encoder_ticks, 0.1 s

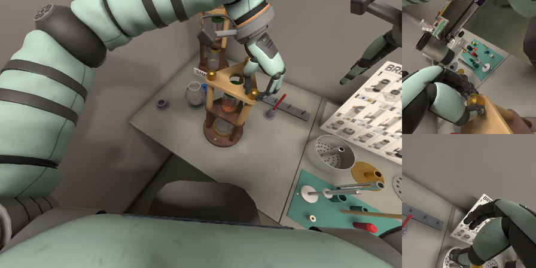R joints 149 91 -120 132 -132 114 -108, 411 -313 1111, 0 0 -100, 65 -76 0, 45, tips 12 11 104, 20 68 105, 6 68 105. L joints 100 29 -59 92 141 -87 -10, 375 -106 1079, 0 -1 -100, 50 86 -1, 15, tips 16 -25 104, 21 -53 105, 7 -53 105. Torso joints 221. Base. Head 4 55. Camera 142 2 1322, 43 4 -90, 7 -100 -1
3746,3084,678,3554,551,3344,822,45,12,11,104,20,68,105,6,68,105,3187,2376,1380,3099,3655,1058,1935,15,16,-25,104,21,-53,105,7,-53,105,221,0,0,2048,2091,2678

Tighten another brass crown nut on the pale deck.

3748,3085,678,3556,551,3346,822,45,12,11,104,20,68,105,6,69,105,3190,2352,1385,3061,3713,995,1877,1,8,-62,83,17,-34,97,4,-34,95,221,0,0,2048,2091,2678
